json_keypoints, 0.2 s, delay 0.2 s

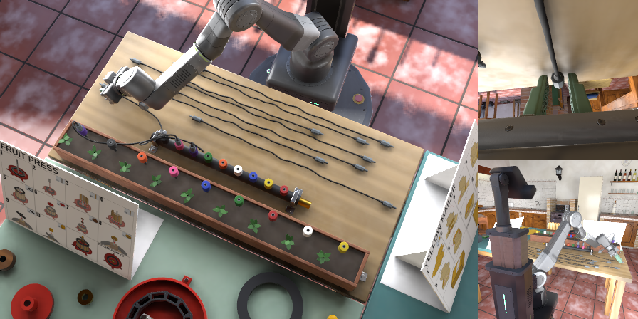R 461 -559 17, -13 -69 -71, 98 -18 0, 25. Base. Camera 1107 189 1519, -34 -16 -92, -36 93 -3
{"arm": {"points": [476.5, -475.7, 101.8, 439.3, -555.1, 16.9, 483.1, -563.1, 16.8]}, "base": [0.0, 0.0, 0.000]}

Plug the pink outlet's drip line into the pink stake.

{"arm": {"points": [476.5, -475.9, 100.7, 451.3, -557.5, 15.8, 471.0, -561.0, 15.8]}}
